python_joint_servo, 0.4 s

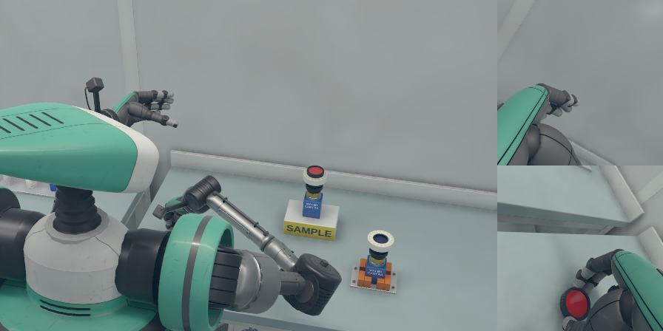R joints 51 36 -60 109 46 -64 16, 480 -18 21, 2 0 -100, 70 71 1, 35, tips 15 23 124, 24 72 125, 6 73 125, -10 40 62, -21 40 56. L joints 35 -1 -19 135 14 -81 87, 483 -13 374, 38 -90 -20, -92 -38 -1, 96, tips 15 12 123, 21 -106 124, 4 -106 125, -13 -107 122, -28 -104 102. Torso joints 268. Base. Camera -754 -450 1126, 81 17 -57, 21 -98 1
right.servo_j([0.889, 0.626, -1.040, 1.894, 0.805, -1.122, 0.273])
right.gripper.move(0.035)
right.move_thumb(0.015, 0.023, 0.124)
right.move_index(0.024, 0.072, 0.125)
right.move_middle(0.006, 0.073, 0.125)
right.move_ring(-0.010, 0.040, 0.062)
right.move_little(-0.021, 0.040, 0.056)
left.servo_j([0.612, -0.024, -0.335, 2.349, 0.238, -1.407, 1.512])
left.gripper.move(0.096)
left.move_thumb(0.015, 0.012, 0.123)
left.move_index(0.021, -0.106, 0.124)
left.move_middle(0.004, -0.106, 0.125)
left.move_ring(-0.013, -0.107, 0.122)
left.move_little(-0.028, -0.104, 0.102)
torso.move(0.268)
base.move(0.000, 0.000, 0.000)

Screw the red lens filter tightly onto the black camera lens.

right.servo_j([0.812, 0.912, -0.939, 2.113, 0.872, -0.887, 0.113])
right.gripper.move(0.021)
right.move_thumb(0.015, 0.029, 0.123)
right.move_index(0.023, 0.069, 0.124)
right.move_middle(0.006, 0.069, 0.124)
right.move_ring(-0.010, 0.041, 0.058)
right.move_little(-0.021, 0.040, 0.053)
base.move(0.000, 0.000, 0.001)
